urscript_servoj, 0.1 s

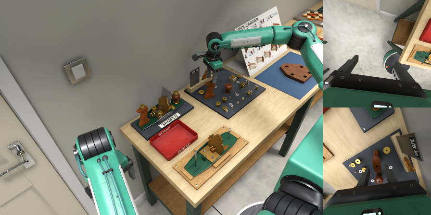R joints 114 33 -110 81 -69 87 -23, 670 -208 137, 0 0 -100, 92 -40 0, 44. L joints 161 73 -139 98 110 -108 20, 463 528 259, 0 0 -100, 0 -100 0, 110. Torso joints 509. Base. Camera 90 627 894, 56 -46 -69, -69 -72 -9
servoj([1.9838, 0.5809, -1.9205, 1.4217, -1.2129, 1.5135, -0.3939]) # right
rq_move(153) # right
servoj([2.8167, 1.2774, -2.4184, 1.7146, 1.9183, -1.8929, 0.3526]) # left
rq_move(0) # left
set_torso([0.509])
set_base([0.000, 0.000, 0.0000])

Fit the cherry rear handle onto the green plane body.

servoj([1.9772, 0.5810, -1.9221, 1.4239, -1.2175, 1.5064, -0.3916]) # right
set_base([0.000, 0.000, 0.0003])
